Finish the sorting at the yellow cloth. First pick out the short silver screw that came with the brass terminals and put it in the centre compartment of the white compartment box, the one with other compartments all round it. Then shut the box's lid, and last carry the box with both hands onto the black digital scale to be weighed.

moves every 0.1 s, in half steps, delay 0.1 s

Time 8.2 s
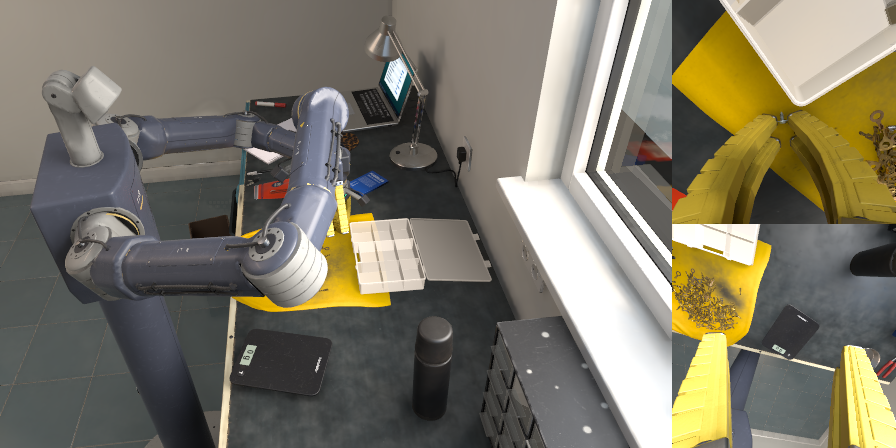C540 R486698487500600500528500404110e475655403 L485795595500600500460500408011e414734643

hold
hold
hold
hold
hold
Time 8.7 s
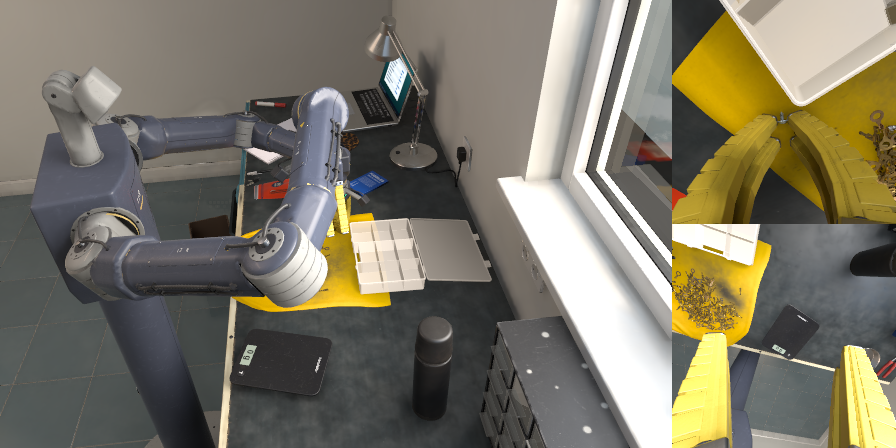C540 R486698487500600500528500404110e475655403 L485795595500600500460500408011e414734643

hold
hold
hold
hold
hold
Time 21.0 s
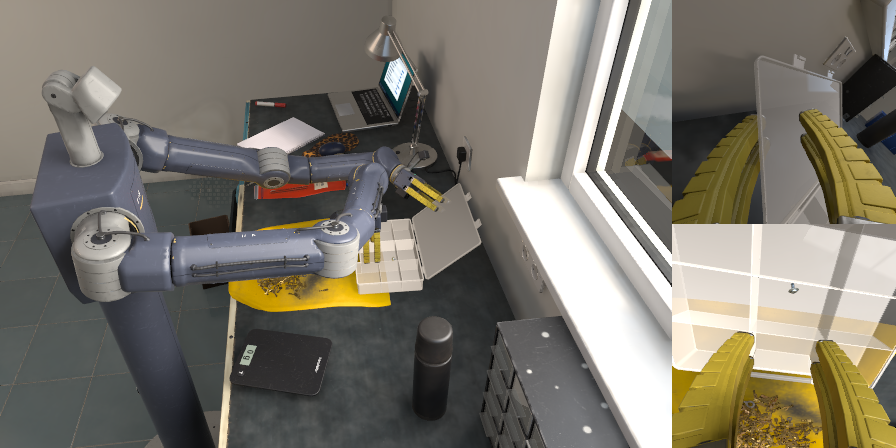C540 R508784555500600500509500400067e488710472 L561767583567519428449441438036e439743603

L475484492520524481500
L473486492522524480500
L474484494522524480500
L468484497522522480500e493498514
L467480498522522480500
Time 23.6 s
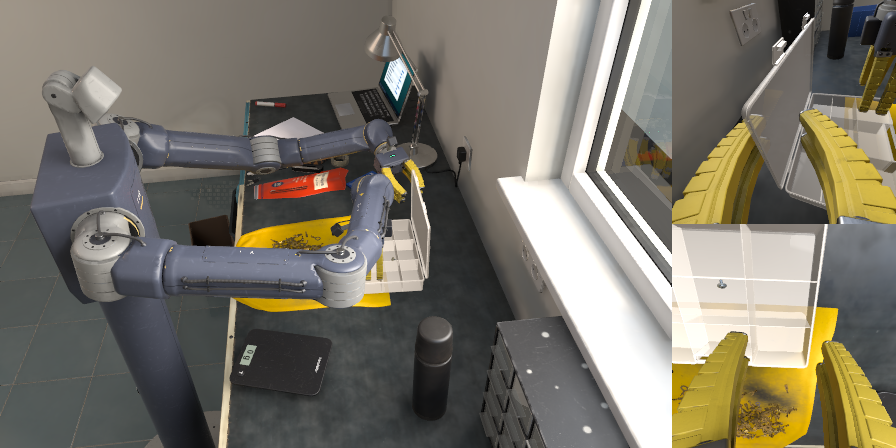C540 R510777527499600502493502400078e491706442 L538757582539532414408506461036e430742619

R509496407501534506500 L472502511512520474505
R509496407503534505500e485512405 L467506510514522472500
R509498407503532505500e480514408 L466508506514522472505
R507500420501532506500 L467514502513520470500
R506498439501532504500 L465518500513518468500
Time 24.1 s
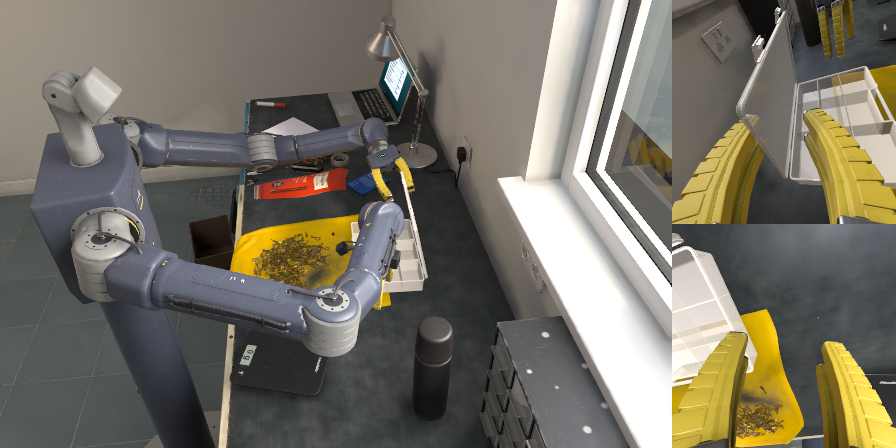C540 R512776504496600506465504406078e488708421 L531758584532534411408532479045e427743623

R505502470503532503500 L465522498511518469500
R509506496503532503500 L467520498511518469500
R511508510503532505500 L467526498509518471500
R510508514503534505500 L467530500508516475503
R509508512503534503500 L469536501509514479500
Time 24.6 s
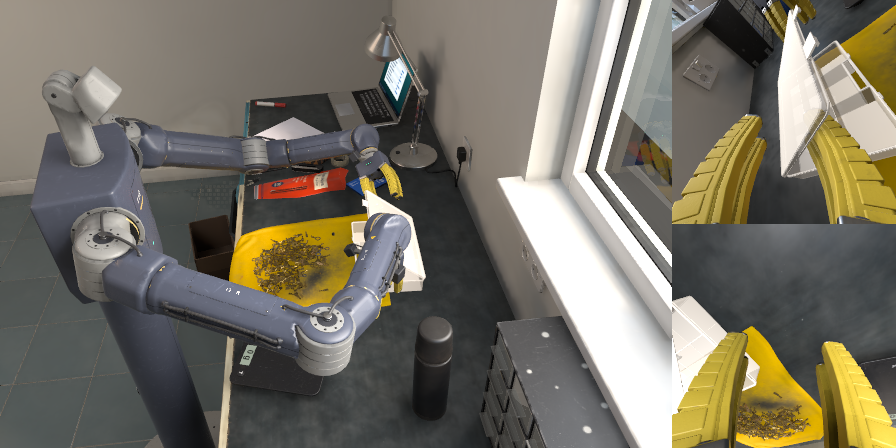C540 R515777500494599511435504424078e485712414 L520765584527535410421561500045e419749628

R509506512502532501500 L472540505510514481500e482518502
R509508510503532503500 L477536508509512486500
R509508510503532503500 L484528510506508492500
R509508512503532503500 L487522513505504495500
R509508512503532503500 L489522515505504497500
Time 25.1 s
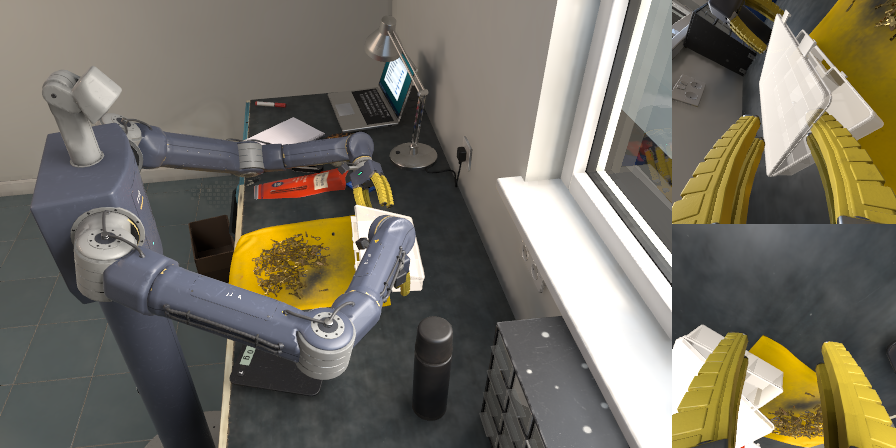C540 R517779503495599515415504448078e485716415 L515774586523538410429570511050e415752629

R511508510505534503500 L492520516
R511506510505534503500 L496518515502502500500
R509506510503532503500 L495518514502502500500
R509508512503532503500 L497518513
R509508510503530503500e495524505 L497516513500502500500
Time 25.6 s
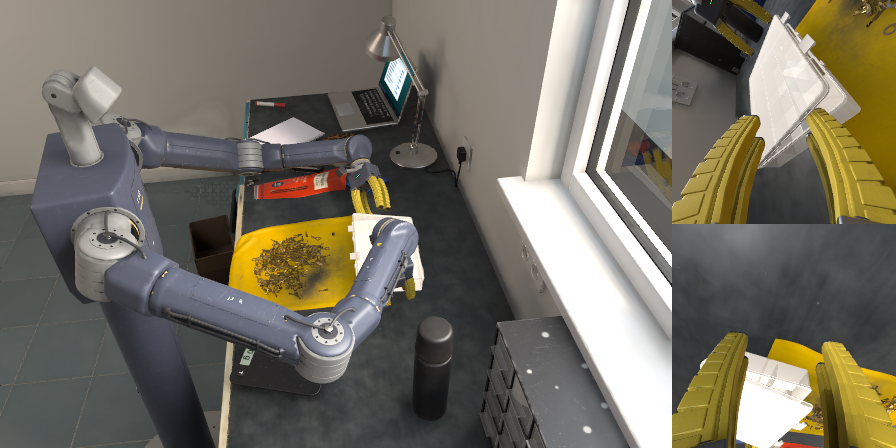C540 R520781506497598520403502477078e484721417 L513780590522539411430570514050e415751630

R509508510503526503500 L499516513
R509506512502520501500 L499516513
R507506511502514500500 L499516513
R505504505 L500510508500502500500
R502502500500502500500
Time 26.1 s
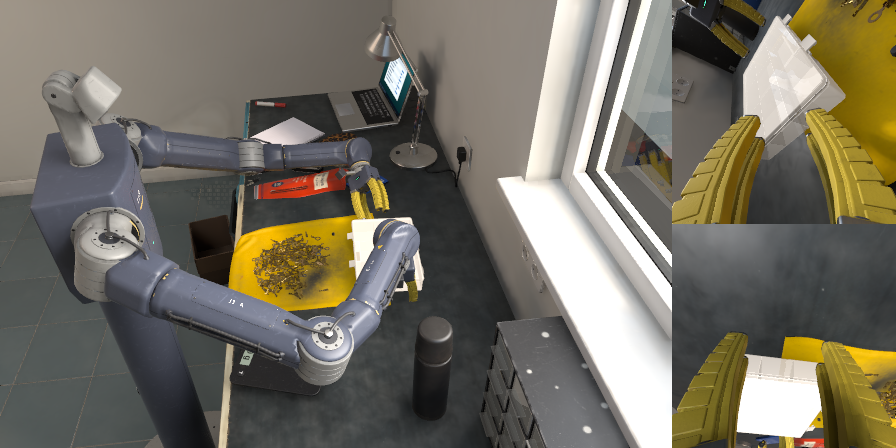C540 R522783508499598522400500494078e483725419 L513783594521539410430570514050e417750629

hold
R500500500 L498500500
hold
hold
hold
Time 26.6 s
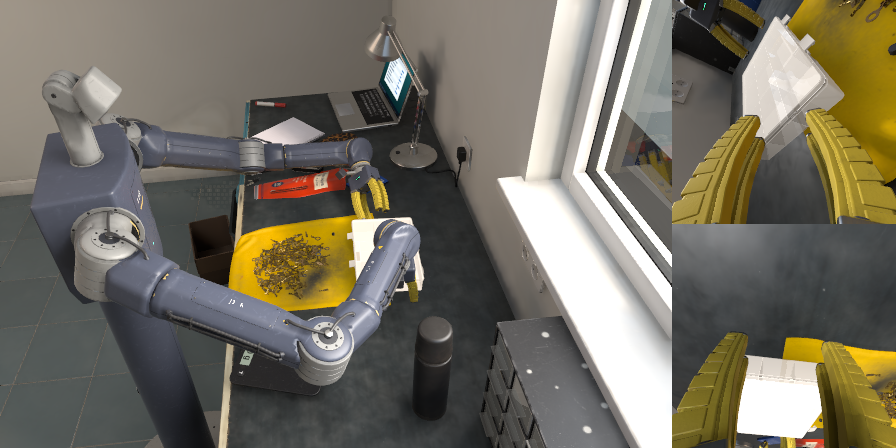C540 R522783508499598522400500494078e483725419 L513783593520539410430570515050e417750629

hold
R500500502500500500497 L499500506505496503500
R501502504500500500496 L499498515510494508496
R499506504 L498494525513490513500
R499508504 L500492533519486518500
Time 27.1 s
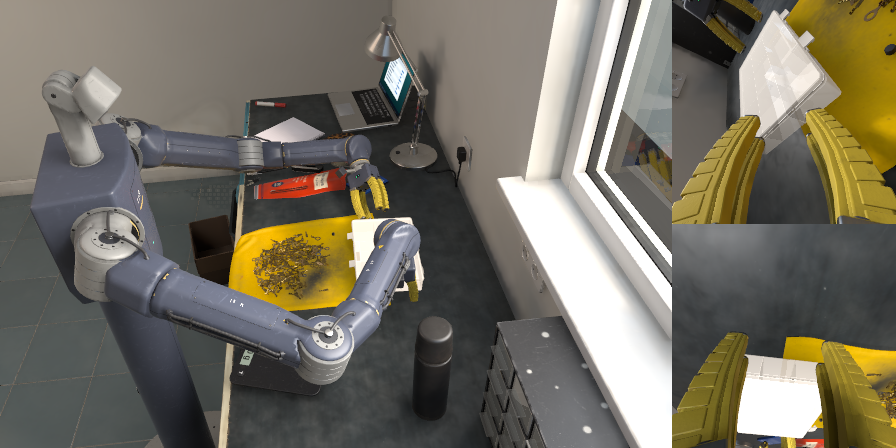C540 R522784509499598522400500494075e483725419 L513783596522546414426565516050e415749632

R499508506500500500497 L499490539524484521500
R500508508500502500495 L499492539526484521500
R498510509 L502498526526484521500
R498512509500500500495 L505504511524484523504
R500514510 L508508500526482523500
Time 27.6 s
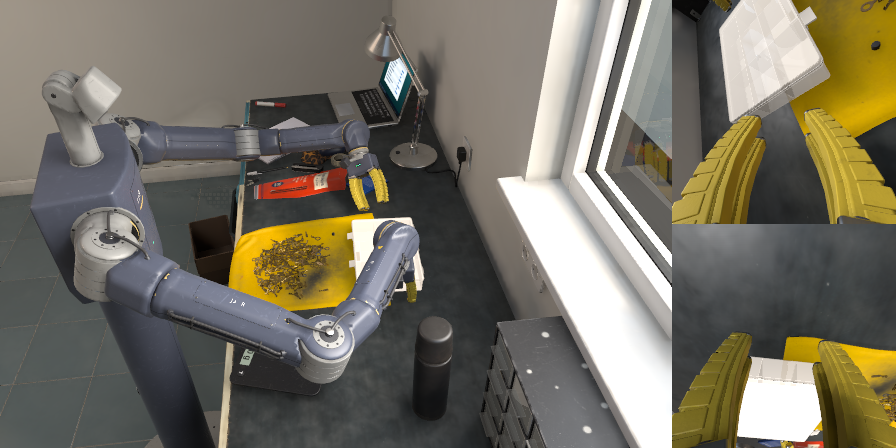C540 R522786511499598522400500495068e483727421 L513782604523569431412545516047e414742638

R498514511 L509512496526482523508e517486494
R499514513 L509512494526484523500
R499514513 L508512492526484523500
R499512513 L509512494526484523500
R499510513 L509510494526484523506
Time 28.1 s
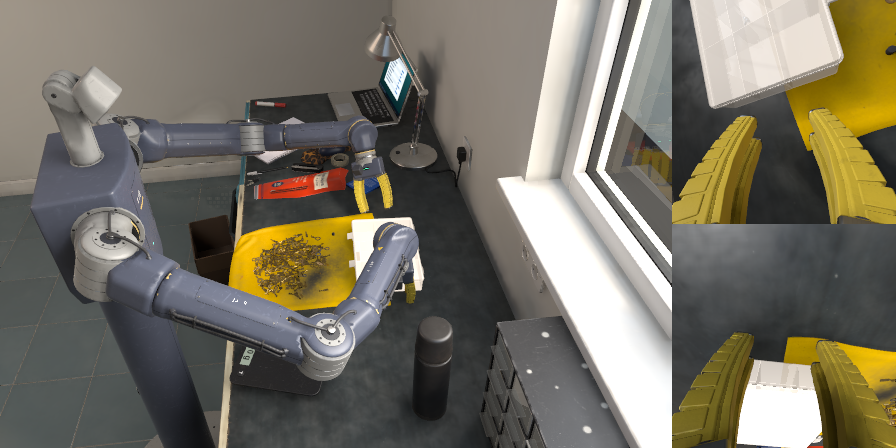C540 R522790514499598522400500495067e484729424 L515785603515587454403522509056e420737635

R500510510500502500500 L509510494526482521500
R500508510 L507512494524482521500
R500508508 L508516490524484521500
R499508506 L508520484521488520500
R499504506 L504524474513492511500
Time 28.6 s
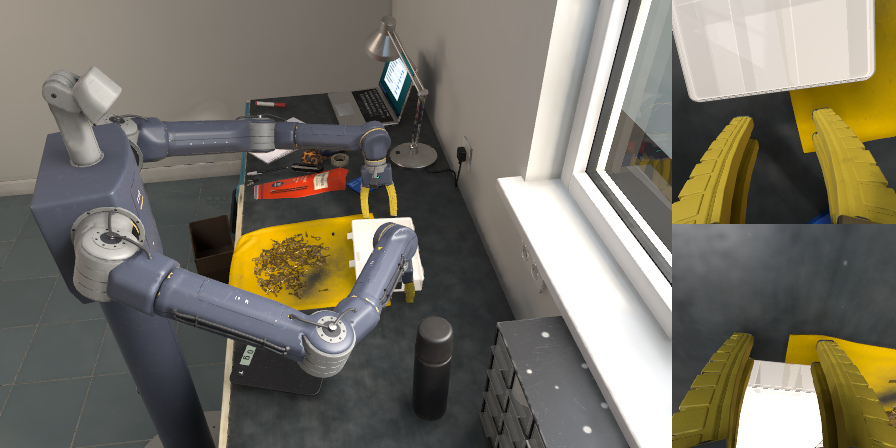C540 R522793517499598522400500496067e484730427 L518790600503597476400502496064e431730627

R499502506 L501524471505496505503
R498502511 L500516475
R498502511 L502506481
R498500511 L502502489
R500500510502500500497 L502500489
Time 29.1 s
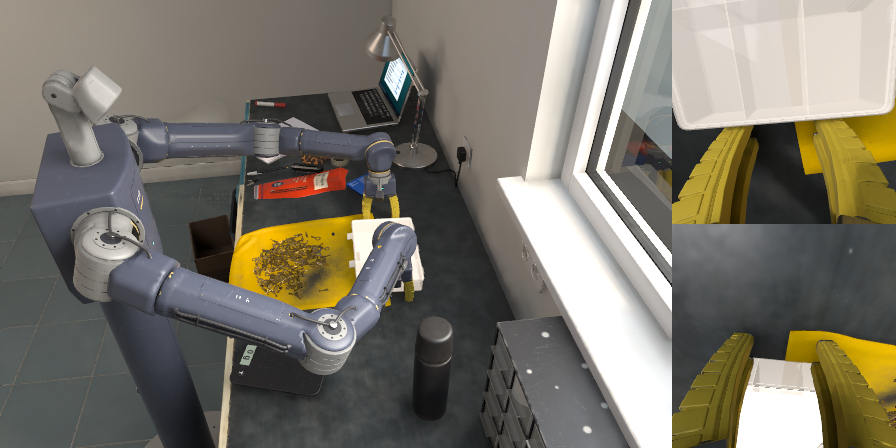C540 R521793519499598521400500496068e484731429 L518793595501598478400500495067e433732624

R500500510
L499500488500502498497
R498500509500500500500
L501502487498500500508
hold
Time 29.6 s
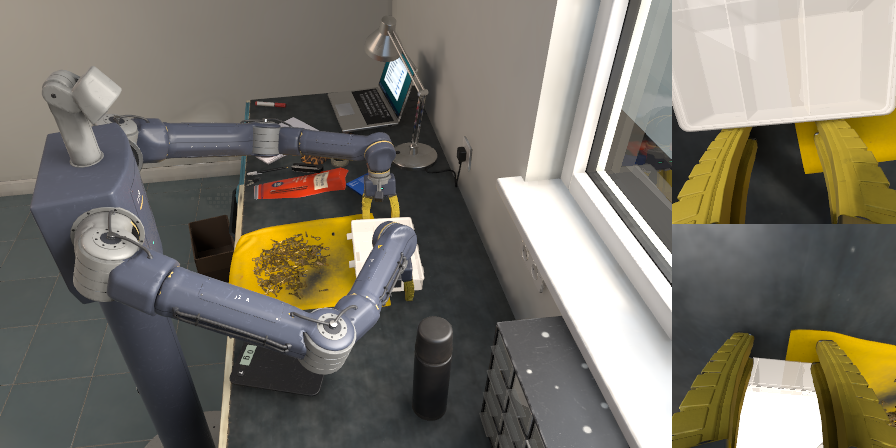C540 R522793519499598521400500495067e484731429 L518793595501598479400500495066e433732624

hold
L499500488
hold
hold
hold
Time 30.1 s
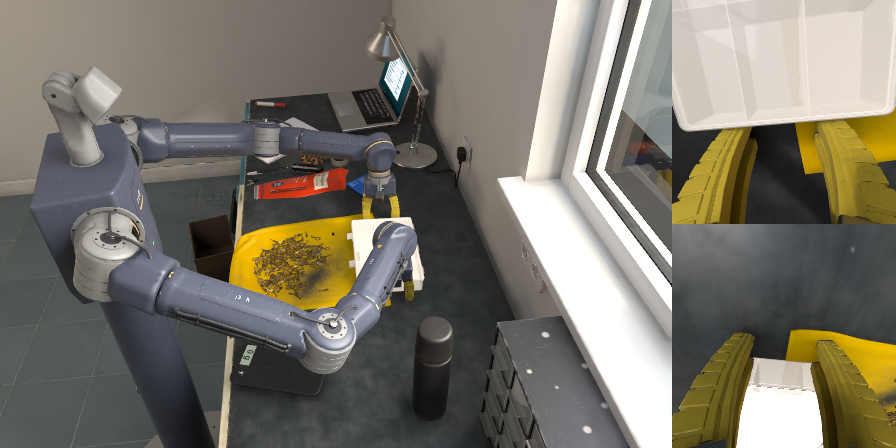C540 R522793519499598521400500495067e484731429 L518793595501598479400500494066e433732624

hold
hold
hold
hold
hold
R498486509 L502488489
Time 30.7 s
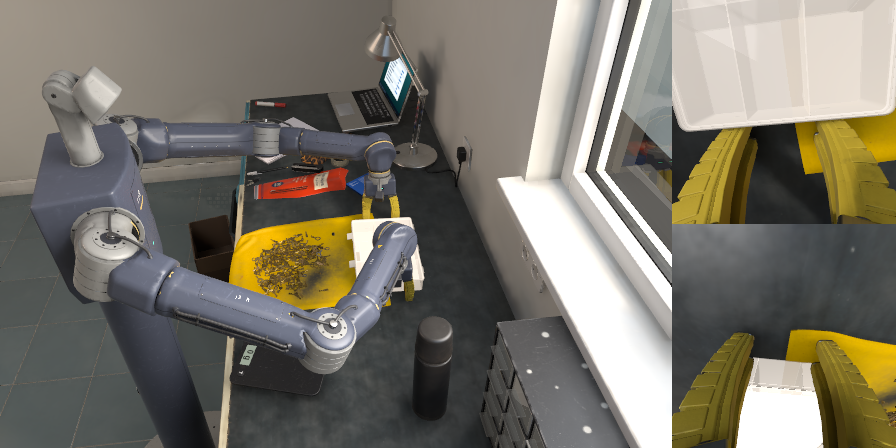C540 R522793519499598521400500495067e484731429 L518793595501598479400500494066e433732624

R498472509 L501472487498502499490e500496502
R495454505 L498454484
R489442497 L494444477498502500509
R474446476502504500500 L481448455498504500490
R455460451 L467462432498506500505
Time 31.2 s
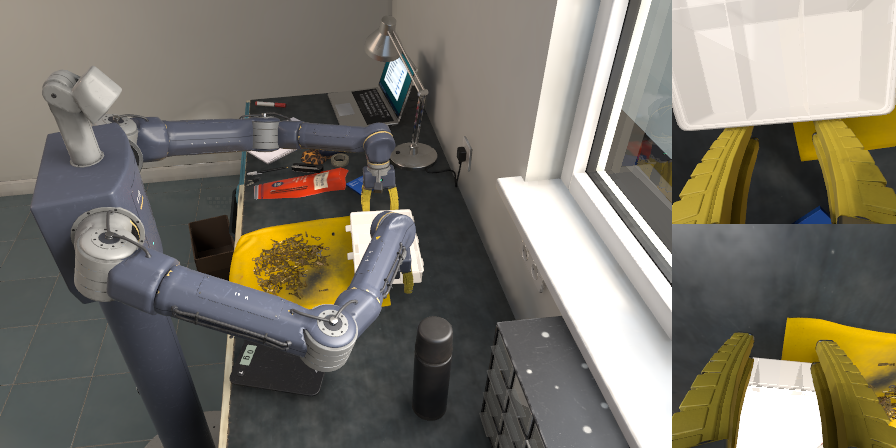C540 R519782515500598521400500497067e485725424 L516782592501598479400500496060e432727627

R443478435502504501500e476502419 L459480415496506501506
R438492429500506502500e470510417 L455492408496506501500
R435498427500506502500 L455498406496508501500
R440498432502504501500 L456498412e501526485
R464498461502502501496 L473498441498504500500
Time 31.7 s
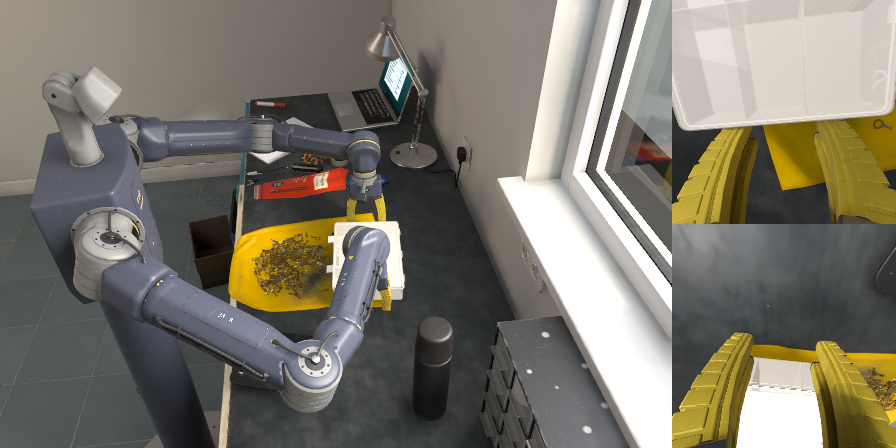C540 R503779495501598522400501502066e476725400 L504779571501598479400501501066e430732627

R488500495500500502509
L500498490
hold
R500500500500500500500 L500500500500500500500
hold
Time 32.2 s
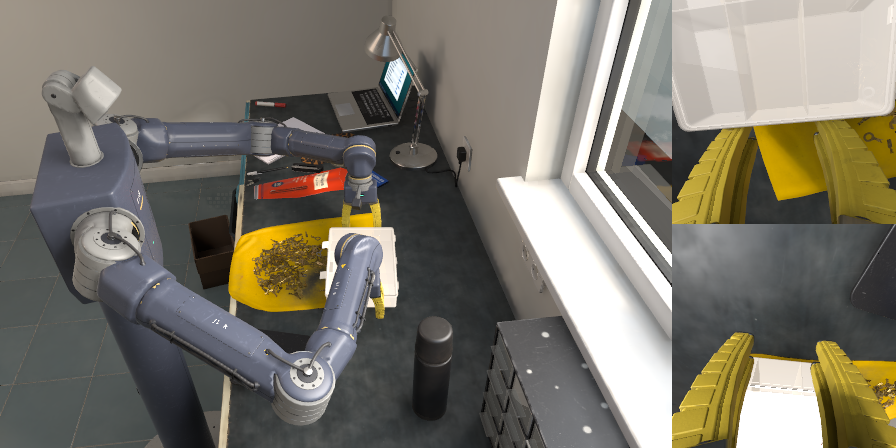C540 R502780493501598521400500502067e475725398 L503780569500598480400500502066e430732626

hold
R500498500
L500498498
R500498502 L500498498500500500497
R499498506 L500498492498500500500
R499498513502500500500 L501498485496502499500
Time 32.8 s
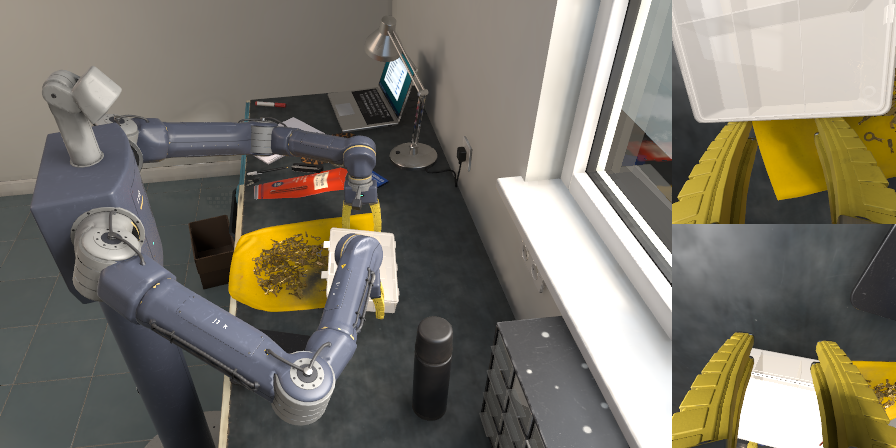C540 R502780493501598521400500502067e475725398 L503780570500598480400500501067e430732626

R499498515 L500498484
R499496515503498495500 L498496484497502497500
R499494513502498491500 L498494484498502492500
R499490513502498489500 L496492484497502488500
R499490513503498489500 L498492484497502488500
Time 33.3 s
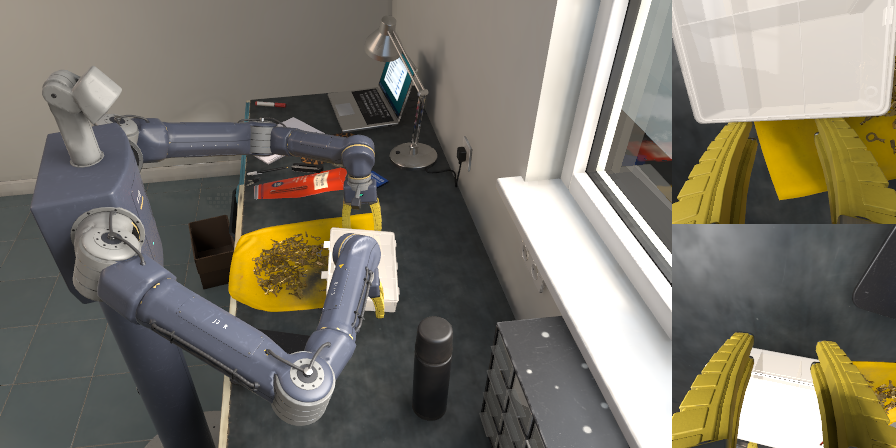C540 R502779493505598521400504503067e475725398 L503779569504598479400504502067e428733628

R499492513503498489500 L498494484497502488500
R499494513502498489500 L498494484498502490500
R499494515500498492500 L498496484498502492500
L498498484
R497496513
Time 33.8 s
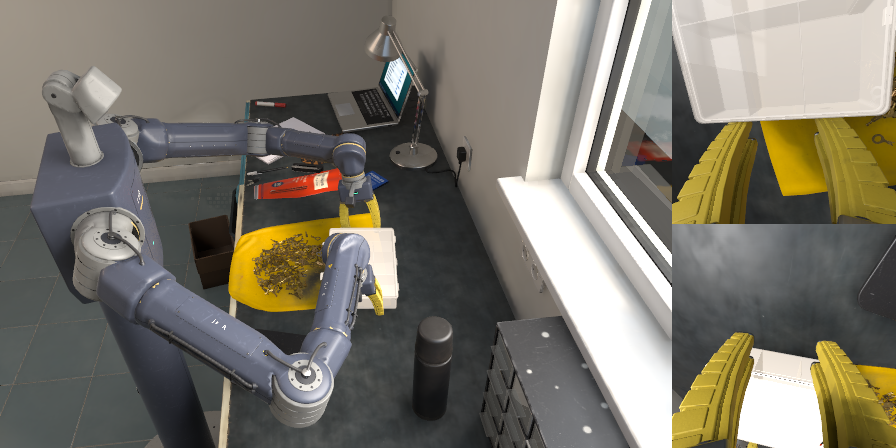C540 R502778493513597521401513502067e475724397 L503778569513597479401513501067e426735630

L498500484
hold
hold
R495498505 L494500477
R489498497 L486500466
R482500484 L477500454
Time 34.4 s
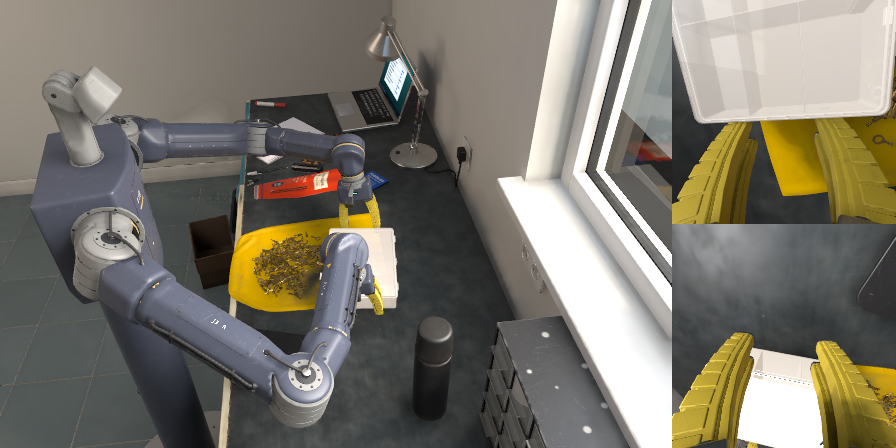C540 R501778492513597521401513503067e474724395 L503778568513597479401513501067e426735630

R475500473 L470500443498500500500
R468498462502496500500 L463502433e504524481
R463498456 L459502425e506518480
R459500450 L457502422e511504485
R459502450 L454500421498500500500e514504480
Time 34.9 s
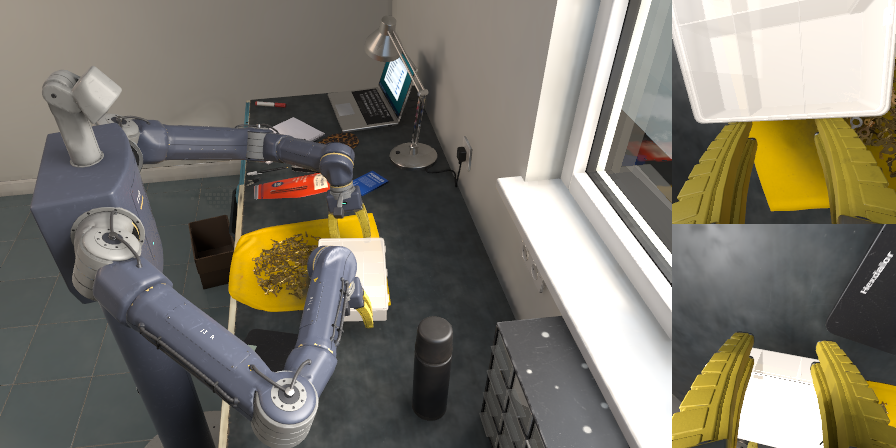C540 R493778480513597521401513502067e465722381 L494778556513597479401513500067e426738628

R461502448502496501500 L454500419e515508476
R459500448 L454500419498502500496e519498477
R459500448 L454500421498502500508e521498474
R459500450500496500500 L454500421e521508468
R459500450 L454502421496500501500e523502466
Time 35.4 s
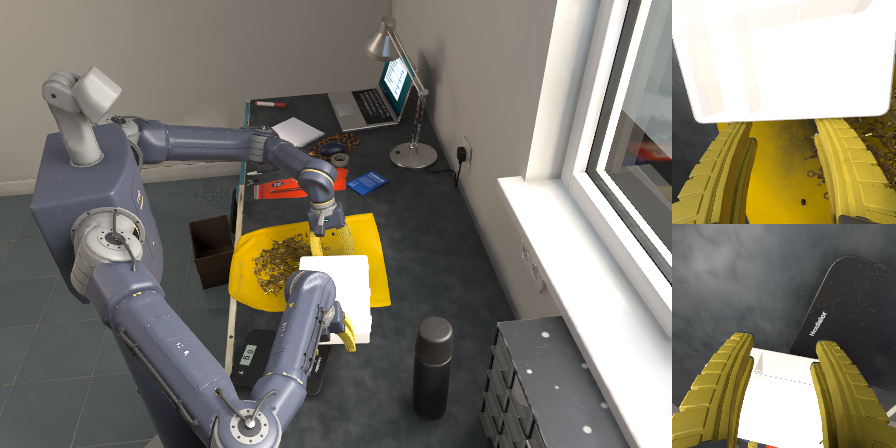C540 R482779462513597522401513500067e450717365 L482778539513597479401513499067e430738622

R459500448 L454502421e526496465
R459500448502496501500 L454500421e529498460
R459500450 L454500421498500500500e533490457
R459502450 L454500421e534492453
R459502450502498500500 L456498420e533494449
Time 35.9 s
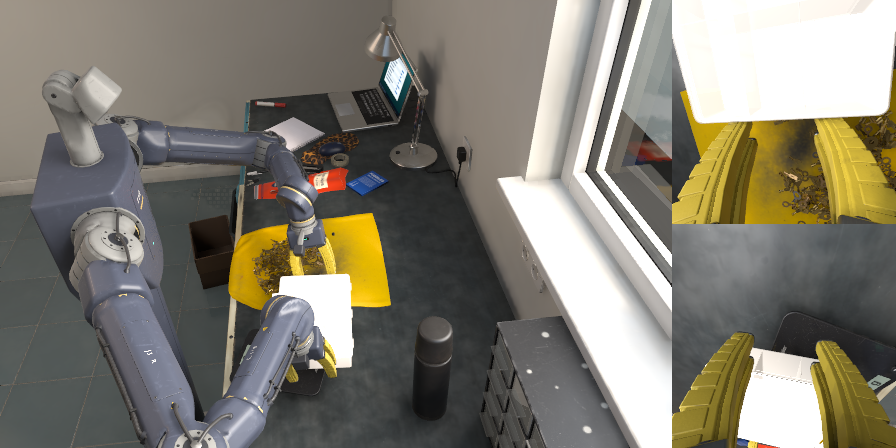C540 R471779445512597522401513498066e433707351 L469779521513597479401513497067e437736614

R460500452502496500500 L457498422498502499500e532488447
R461500456 L459500425e530492445
R467506465 L464504437498502500500e525496451
R474512476 L473510447e521492460
R484516492 L483516463e514498472
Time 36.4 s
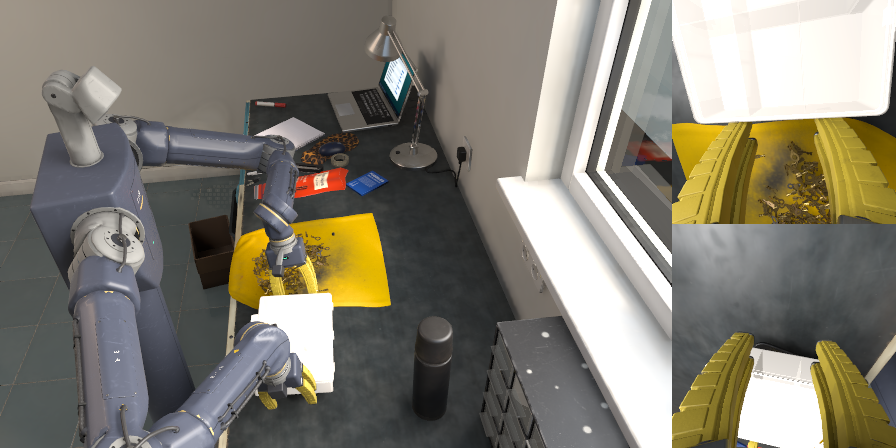C540 R462780430512597522401513497066e417695343 L459780506514597480401513495066e443734603

R491518504 L492518475
R497514513 L498512484
L499502486498502499500
L499498486
hold
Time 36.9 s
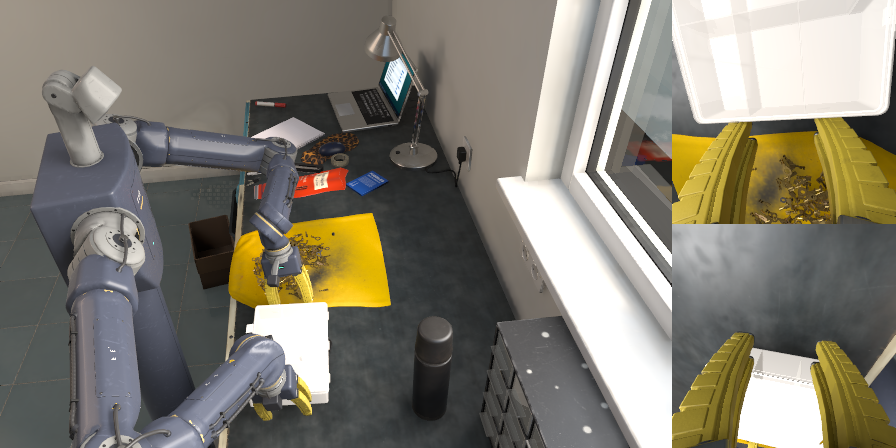C540 R460784428512597521401513497066e417695343 L457784504514597480401513495066e443735602

hold
R497502515 L501502485
R499508515 L501506485
R499510515 L501508485
R497510515 L501508485
R497506515 L499506486
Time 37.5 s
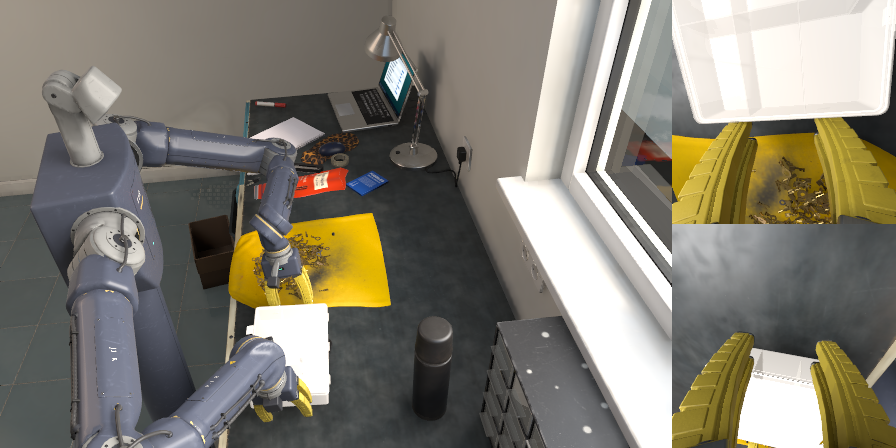C540 R460785428512597521401513497066e417696343 L457785504514597479401513495066e443736602

hold
hold
R499500506502498500510 L499498496498502499510
R501500496 L499498506
R501498485 L500498516500502500500
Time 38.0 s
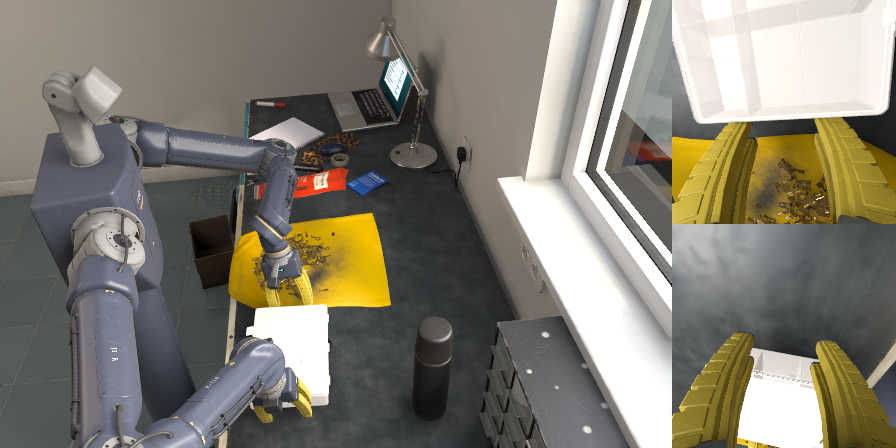C540 R460786428512597522401514496066e416695343 L457786504514597478401514496066e442736603

R505496478499500502500 L501492522502500501500
R516484482495500503500 L504474524507500504500
R527470485491502504500 L508456523513500509500
R540456488487502507500 L511436522515500511500
R549446490485500508500 L512422524517498512500
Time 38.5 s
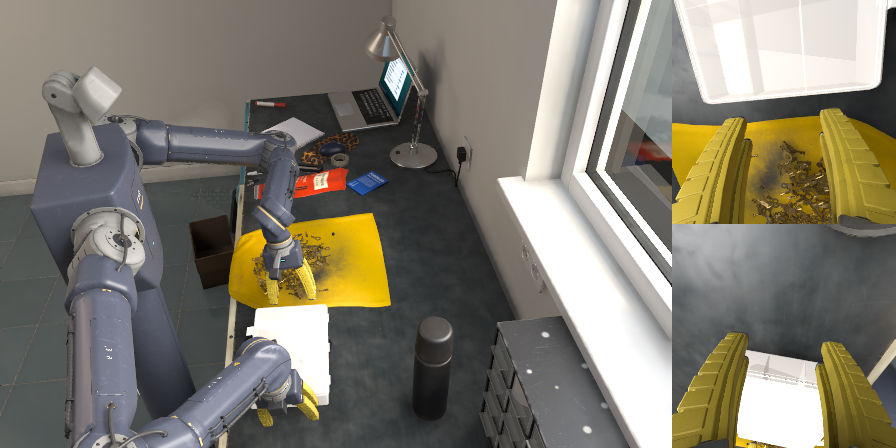C540 R464781423510598518401511496077e417695343 L458779510510598485400509497077e446725605

R553436491483500508500 L514418523519498512500e529416485
R555432489483502508500 L511424522517500512500
R551436492485502508500 L508442517513500509500
R546442493487500507500 L507462511507498504500
R534456494489500507500 L503482503
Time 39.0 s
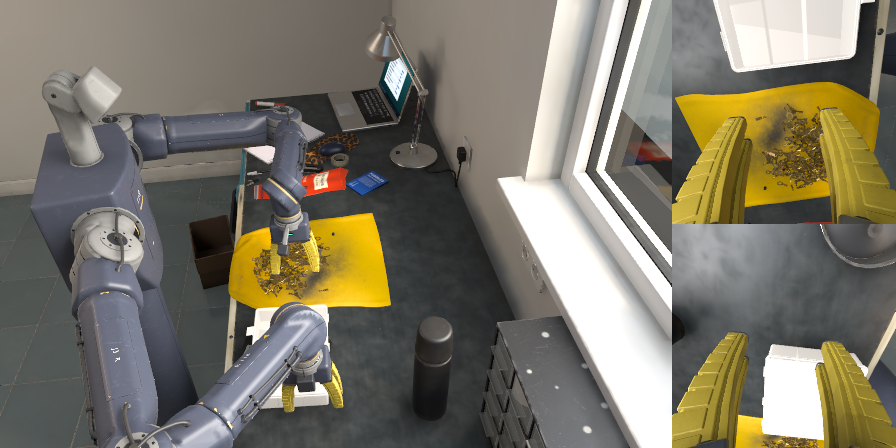C540 R478763420502600505400503496077e428699348 L461759515501600498400501496077e451707602

R522472497 L500494502502500501500
R510488500496500501500 L500500500
hold
hold
R500500500
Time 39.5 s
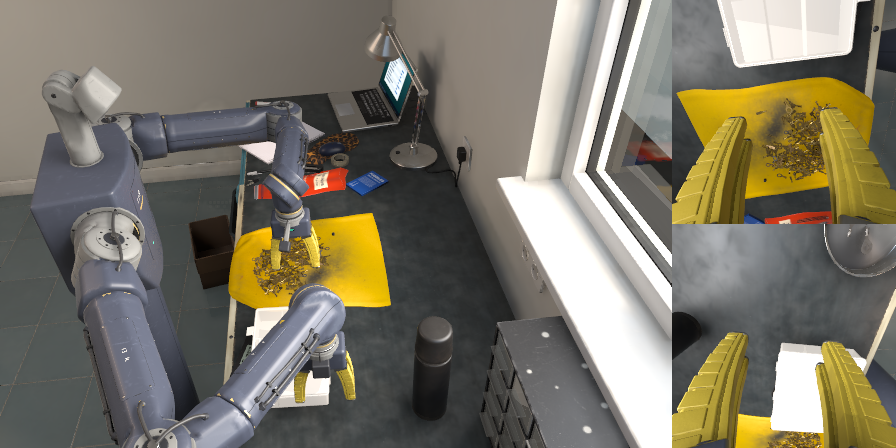C540 R482758420500600500400500496077e432700350 L461758516500600500400500496077e451706601

hold
hold
hold
hold
hold
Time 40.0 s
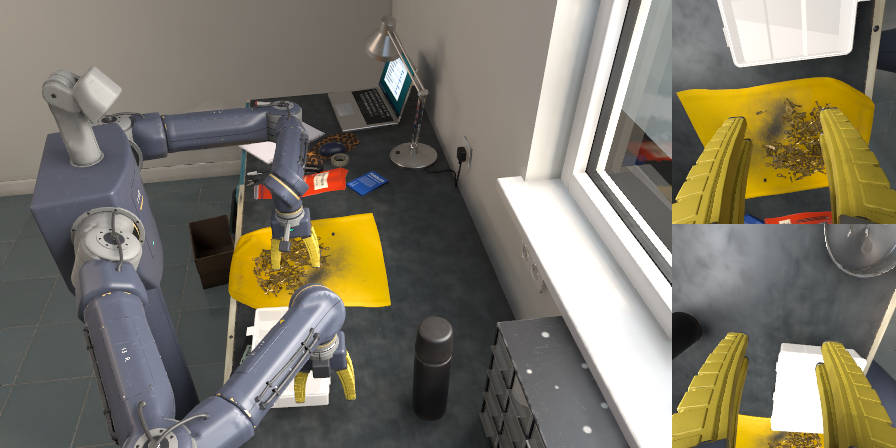C540 R482758419500600500400500496077e432700350 L461758516500600500400500496077e451706601

hold
hold
hold
hold
hold
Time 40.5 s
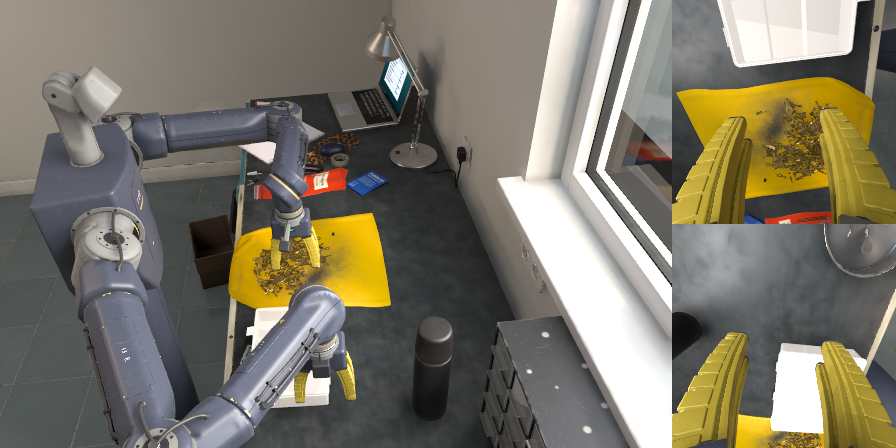C540 R482758420500600500400500496077e432700350 L461758516500600500400500496077e451706601

done
